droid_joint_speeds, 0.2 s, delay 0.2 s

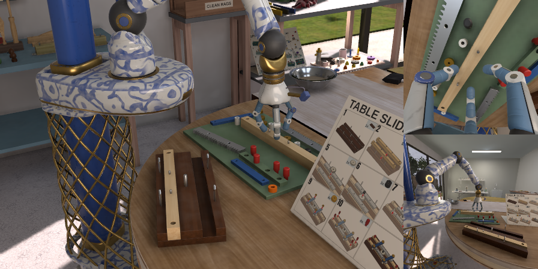R joints -22 48 -28 106 44 35 91, 521 19 833, 4 6 -100, -58 -81 -7, 53, tips 0 -34 147, 30 17 147, -30 17 147. Torso joints 569. Base. Camera 937 -1207 1426, -43 80 -42, 89 45 -4

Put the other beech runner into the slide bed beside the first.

[0.05, 0.14, 0.09, -0.08, 0.07, -0.08, -0.03, 0.63, 0.000, 0.000, 0.000, 0.000, 0.000, 0.000, 0.000, 0.000, 0.000, 0.000, 0.000, 0.000, 0.00]
